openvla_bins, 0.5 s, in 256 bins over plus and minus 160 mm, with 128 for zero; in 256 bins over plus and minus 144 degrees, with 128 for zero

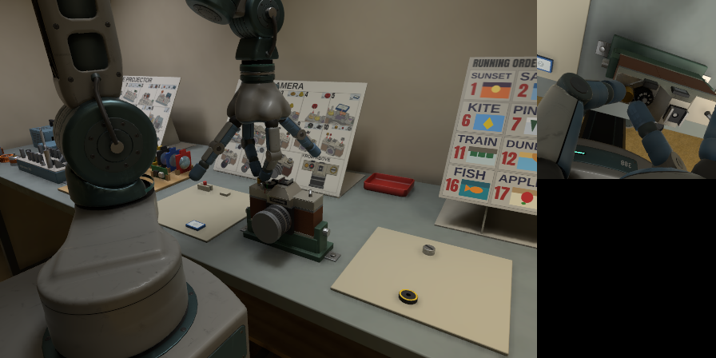R -14 -17 645, 2 94 35, 48 29 -82, 10, tips 0 -15 158, 124 0 138, 0 15 157, -124 0 138. Base. Camera 350, -3 -94 -35

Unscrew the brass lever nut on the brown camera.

129 129 128 128 121 125 0 128 135 126 128 128 128 128 120 125 128 128 128 128 128 128
